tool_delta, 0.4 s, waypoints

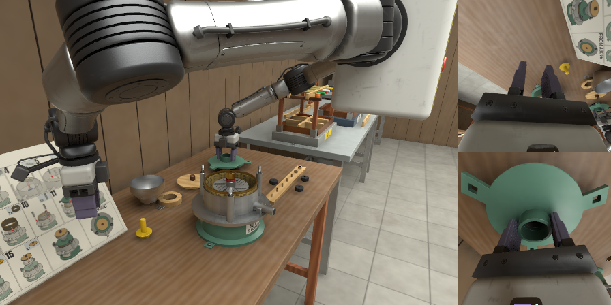R -8 462 1239, 0 100 0, 93 0 -37, 54. L -287 317 546, 0 100 0, -24 0 97, 30. Base. Camera 505, 0 34 94, 100 -1 0

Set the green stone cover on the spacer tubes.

R495502462500500500490 L500500500 B500500500
